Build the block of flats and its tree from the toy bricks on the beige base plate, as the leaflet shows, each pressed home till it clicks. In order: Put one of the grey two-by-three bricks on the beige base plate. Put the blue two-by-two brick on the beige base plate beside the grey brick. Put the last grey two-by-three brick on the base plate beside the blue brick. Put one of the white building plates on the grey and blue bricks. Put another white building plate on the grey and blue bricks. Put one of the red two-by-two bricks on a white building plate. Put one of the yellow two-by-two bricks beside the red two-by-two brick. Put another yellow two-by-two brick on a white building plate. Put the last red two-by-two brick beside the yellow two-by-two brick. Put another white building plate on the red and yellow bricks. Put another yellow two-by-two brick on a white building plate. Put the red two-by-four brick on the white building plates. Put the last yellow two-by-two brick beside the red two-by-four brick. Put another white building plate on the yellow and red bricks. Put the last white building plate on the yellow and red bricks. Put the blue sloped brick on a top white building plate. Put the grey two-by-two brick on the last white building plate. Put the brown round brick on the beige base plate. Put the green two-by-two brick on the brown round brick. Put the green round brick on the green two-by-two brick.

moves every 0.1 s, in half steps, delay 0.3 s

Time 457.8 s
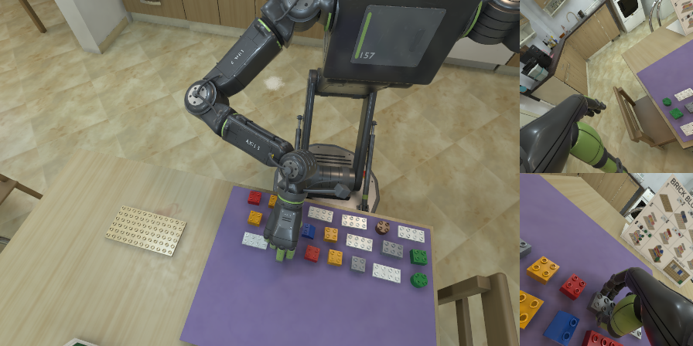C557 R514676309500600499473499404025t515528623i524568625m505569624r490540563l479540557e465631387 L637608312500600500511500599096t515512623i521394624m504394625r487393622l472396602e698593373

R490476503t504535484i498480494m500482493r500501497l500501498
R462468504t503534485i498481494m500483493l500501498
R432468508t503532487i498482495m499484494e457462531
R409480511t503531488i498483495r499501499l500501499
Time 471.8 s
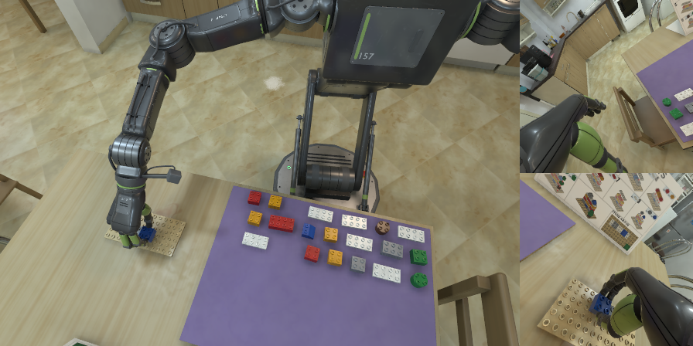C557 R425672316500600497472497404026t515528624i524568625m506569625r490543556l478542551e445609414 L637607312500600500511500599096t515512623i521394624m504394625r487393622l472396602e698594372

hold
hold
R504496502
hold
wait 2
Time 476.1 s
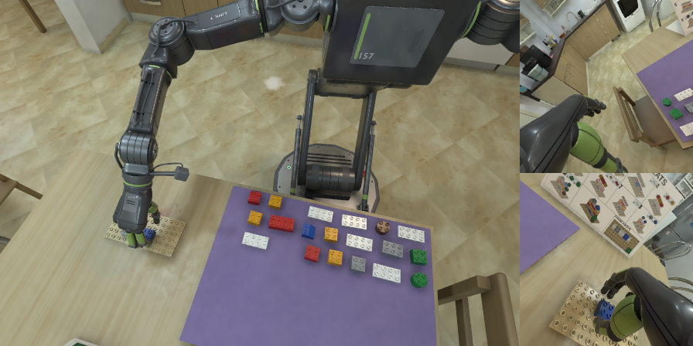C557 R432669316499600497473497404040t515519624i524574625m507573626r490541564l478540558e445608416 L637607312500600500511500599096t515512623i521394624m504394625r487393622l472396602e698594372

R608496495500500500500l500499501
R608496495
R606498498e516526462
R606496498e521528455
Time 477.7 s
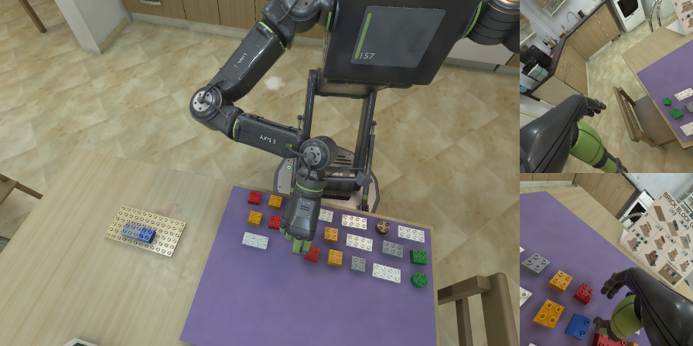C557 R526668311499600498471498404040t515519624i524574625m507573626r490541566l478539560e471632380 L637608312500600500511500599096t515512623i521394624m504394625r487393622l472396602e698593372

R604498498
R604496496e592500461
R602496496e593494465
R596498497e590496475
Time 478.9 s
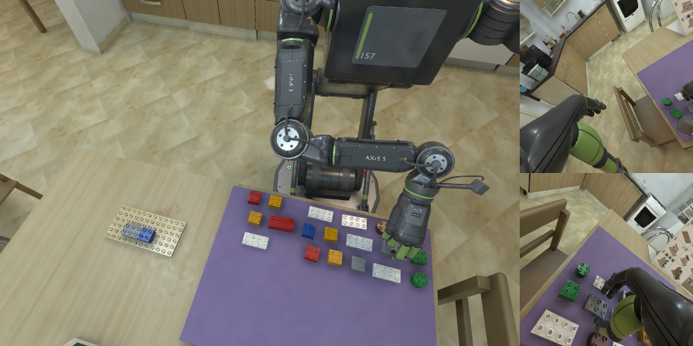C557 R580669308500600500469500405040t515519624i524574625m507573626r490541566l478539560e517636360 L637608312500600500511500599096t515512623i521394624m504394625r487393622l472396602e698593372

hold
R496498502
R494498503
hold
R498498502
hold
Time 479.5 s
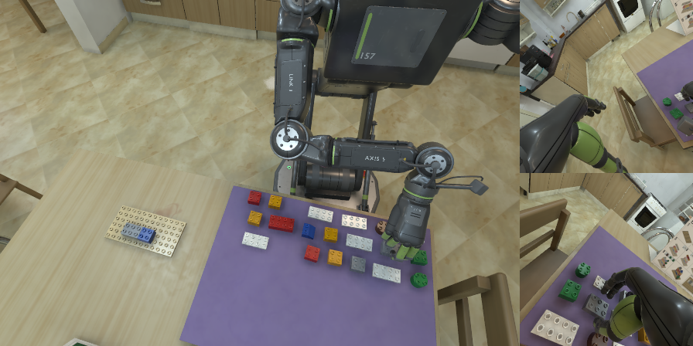C557 R580670308500600500469500405040t515519624i524574625m507573626r490541566l478539560e517636360 L637608312500600500511500599096t515512623i521394624m504394625r487393622l472396602e698593372

hold
R498504500
R498510496500498500500
R498520496
R498528498t500505501i500495501m499494500
R498524500500500500500t500511501i500489501
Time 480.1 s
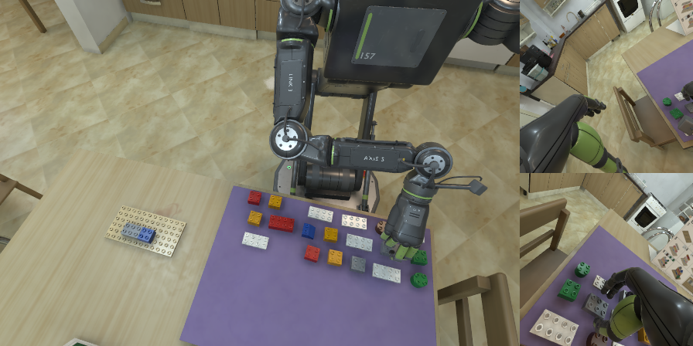C557 R580670308500600500469500405040t515519624i524574625m507573626r490541566l478539560e517637360 L637608312500600500511500599096t515512623i521394624m504394625r487393622l472396602e698593372

R498514500i500495500m500494500
R498506502t500501500i500494499m500494500
Rt501514496i499491498m500494498r500500499l501500499
Rt503527490i498484495m499488494r500500497l501500497
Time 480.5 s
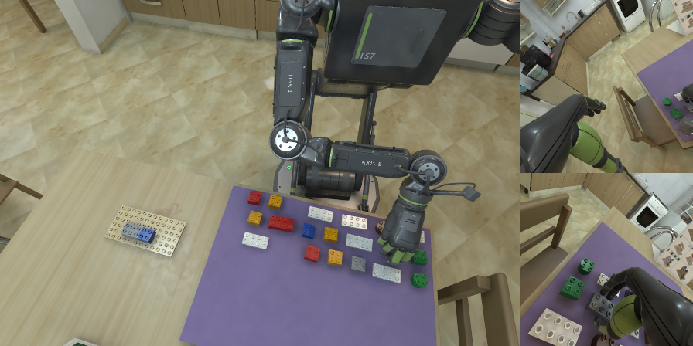C557 R580676307500600500470500405029t515524625i524568626m506568626r490541566l478539560e517639362 L637608312500600500511500599096t515512623i521394624m504394625r487393622l472396602e698593372

Rt503534487i497482494m499486493
Rt503531488i497483494m499487494r500500497l501500497
R498498502t503532488r500500497l501501497
R498486502t503531489m500487495
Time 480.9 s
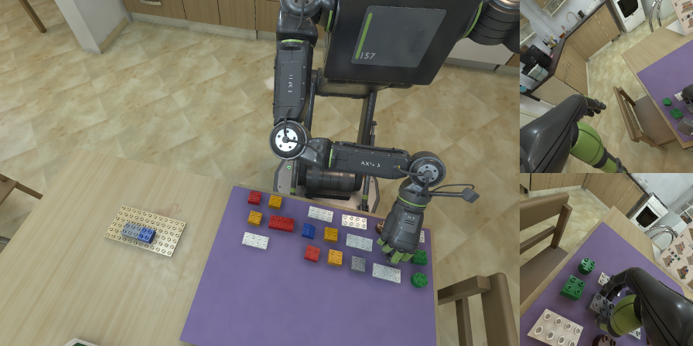C557 R580676307500600500470500405026t515525625i524567626m506566625r490541564l479539558e517639362 L637608312500600500511500599096t515512623i521394624m504394625r487393622l472396602e698593372

R496470502t503530489r500500497l500500498
R482448502t503528490i499484495m500488495l500500498
R462436502t503527491i499485496m500489496r500501497l500500498e468474488
R428456504t503526491i498486496l500501498e439482497
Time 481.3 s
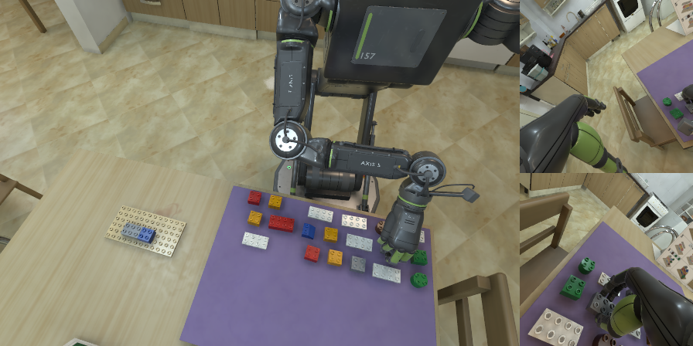C557 R580676307500600500470500405026t515526624i523567626m506566625r490540561l479540555e517638362 L637608312500600500511500599096t515512623i521394624m504394625r487393622l472396602e698593372

R400484506t503525492m500490496e413496516
R388500505t503523492i498487496r499501499l500501499
R390502505t503523493l500501499
R390504507t503522493m499491496
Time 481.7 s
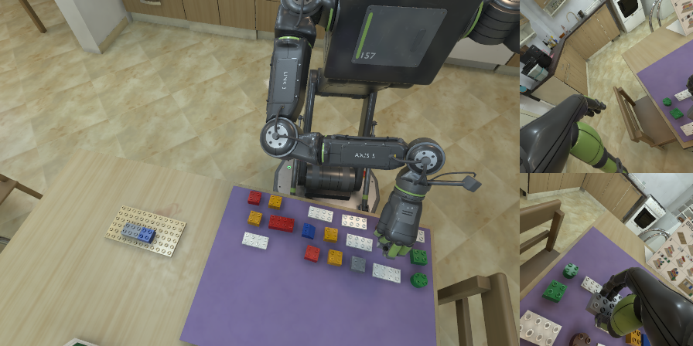C557 R571665308500600500470500405026t515526624i524567626m506567625r490541558l479540552e509635360 L638608312500600500511500599096t515512623i521394624m504394625r487393622l472396602e698593372

R390502505t503524492m499490496r500501499
R388502505500498502500e411482549
R388504505t503527491i498485496m499489496r500501499e414476552
R388504505t504529490i498484495m499488495
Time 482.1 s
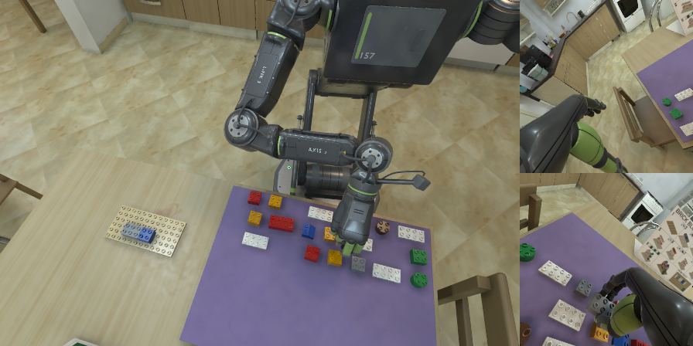C557 R544666309500600500470500404026t515526624i524567626m506567625r490542557l478541551e483635371 L637608312500600500511500599096t515512623i521394624m504394625r487393622l472396602e698593373

R390504507
R390502507
R390502507
R390502505
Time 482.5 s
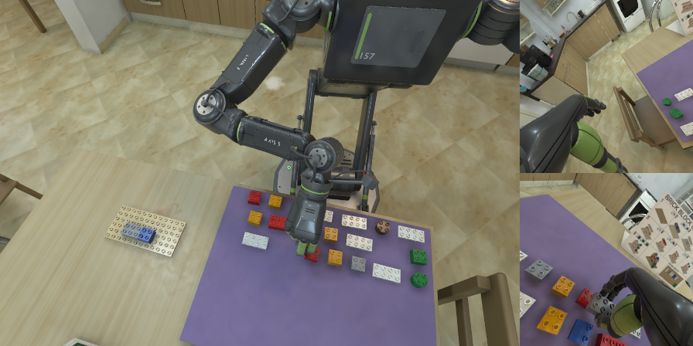C557 R522666310499600499471499404026t515526624i524567626m506567625r490543556l478541551e470631381 L637608312500600500511500599096t515512623i521394624m504394625r487393622l472396602e698593373

R390504505t503527491i498485495m500489496e453460560
R390504505498498500500
R390504505
R390504505
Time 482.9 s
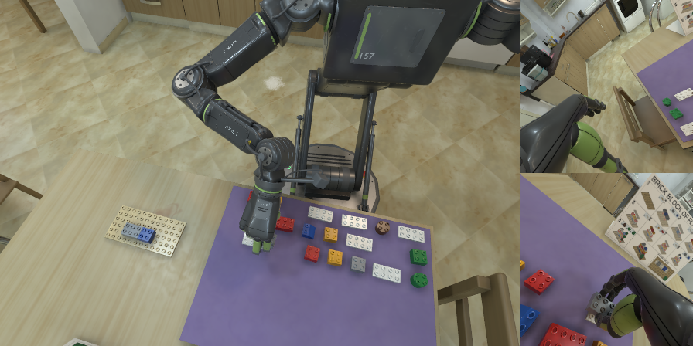C557 R498667311499600499471499404026t515526624i524567626m505566625r490543556l478541551e457625395 L637608312500600500511500599096t515512623i521394624m504394625r487393622l472396602e698593373

R390502505
R392502505500500500500
R392502505
R392502507
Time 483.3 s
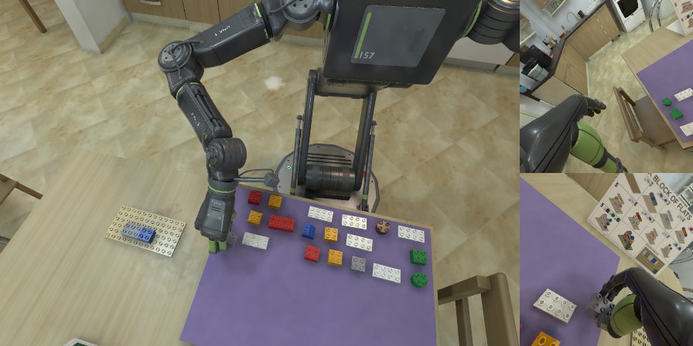C557 R470668312499600498472498404026t515526624i524566626m506567625r490543556l478541551e448615409 L637608312500600500511500599096t515512623i521394624m504394625r487393622l472396602e698593373

R398504506
R418506506
R444508503
R470506502
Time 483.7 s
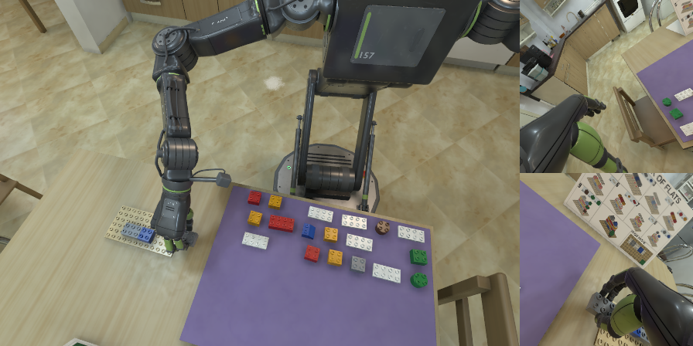C557 R449669313499600498472498404026t515526624i524566626m506567625r490543556l478541551e446612413 L637608312500600500511500599096t515512623i521394624m504394625r487393622l472396602e698593373

R492504501500498500500
R500502502
hold
hold
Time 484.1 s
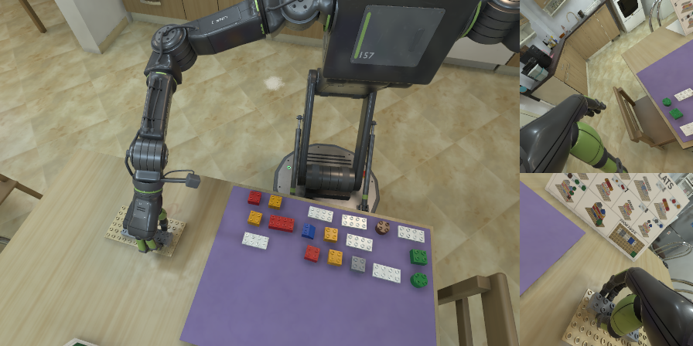C557 R435671313499600497472497404026t515526624i524566626m506567625r490543556l478541551e446611413 L637608312500600500511500599096t515512623i521394624m504394625r487393622l472396602e698593373

hold
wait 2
R504496502
Rt505527491
hold
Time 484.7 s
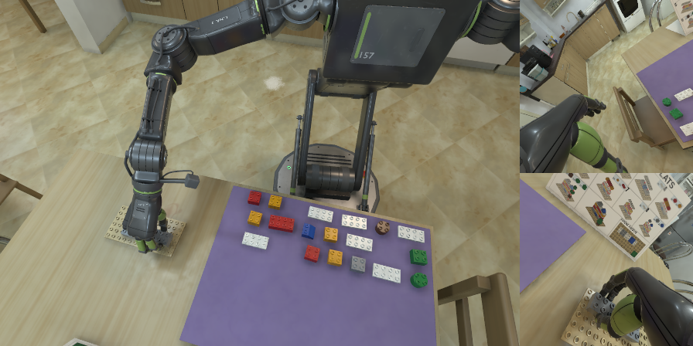C557 R435672313499600498473497404026t515526624i524566626m506567625r490543556l478541551e446611413 L637607312500600500511500599096t515512623i521394624m504394625r487393622l472396602e698593373

hold
R496504500498500498500
R490510501498500496500
R492510503
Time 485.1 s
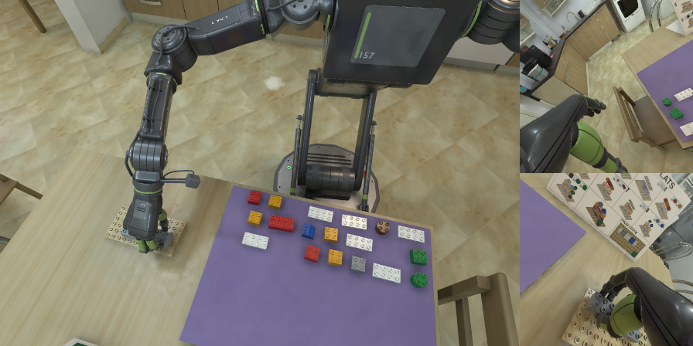C557 R436672313499600498473497404026t516526624i524567626m506566625r490543556l478541551e446611413 L637608312500600500511500599096t515512623i521394624m504394625r487393622l472396602e698593373

R496506502
R500504502
hold
R502498504
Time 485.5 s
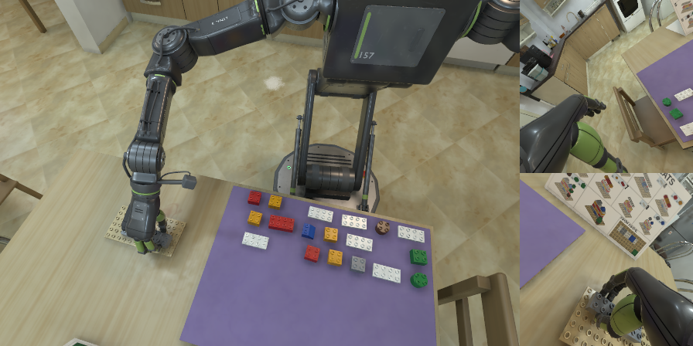C557 R434674313501600496473497404026t516526624i524567626m506566625r490543556l478541551e446612413 L637608312500600500511500599096t515512623i521394624m504394625r487393622l472396602e698593373

R502498504
hold
R500498498
R498498498
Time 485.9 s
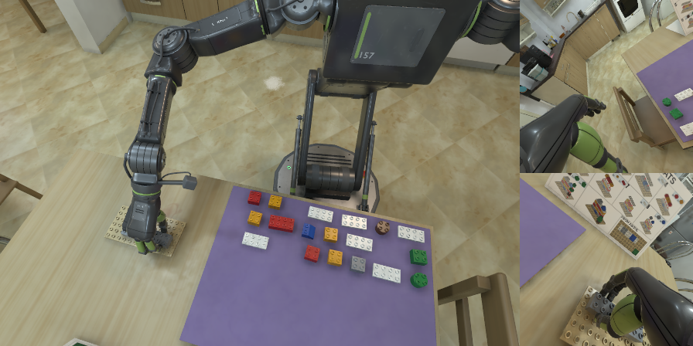C557 R434674313501600497473497404026t516526624i524567626m506566625r490543556l478541551e446612413 L637608312500600500511500599096t515512623i521394624m504394625r487393622l472396602e698593373

R496500502t502527491
R498500504
R502502504
R504506502
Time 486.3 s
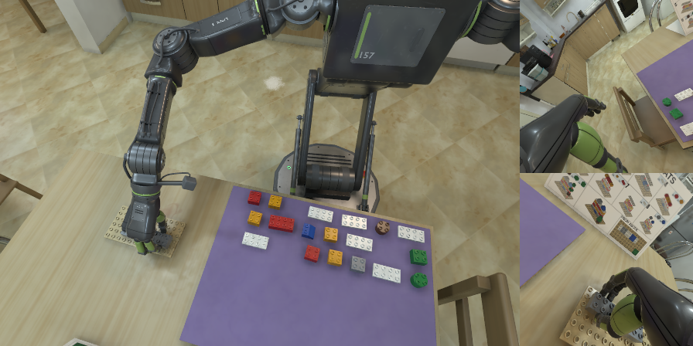C557 R434674313501600496473497404026t516526624i524567626m506566625r490543556l478541551e447613412 L637608312500600500511500599096t515512623i521394624m504394625r487393622l472396602e698593373

R502512502
R502518502
R502522502
R502528504504498500500t504529489i497485495
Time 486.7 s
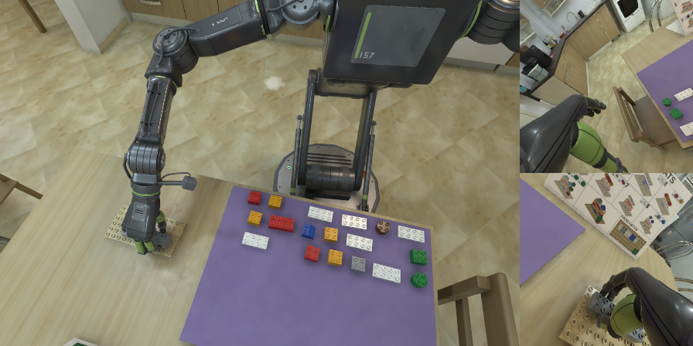C557 R434675313501600496472496404026t515526624i524566625m506566625r490543556l478541551e447613413 L637607312500600500511500599096t515512623i521394624m504394625r487393622l472396602e698593372

R502532504t504530489
R502526504504500498500t503530489i498484495m500487495
R502526504t504534487i498482494m500485494
Rt504536486i498480494m500484494
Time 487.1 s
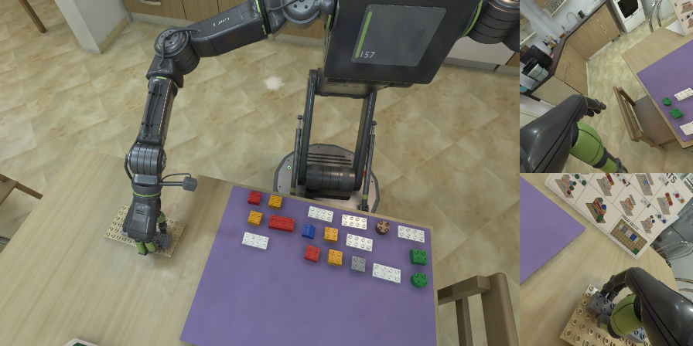C557 R434676313501600496473496404026t515525624i523566625m506566624r490543556l478541551e447613412 L637607313500600499511501599096t515512623i521394624m504394625r487393622l472396602e698593372

hold
R502524504t503528491i498485496m499488496
R504516504t501510498i499495499m499496499
R504508504t500499500i500501500m500501500
R502502504502500500500t500497500i500503500m500503500
R502498504498500500500t500495500i500505500m500504500
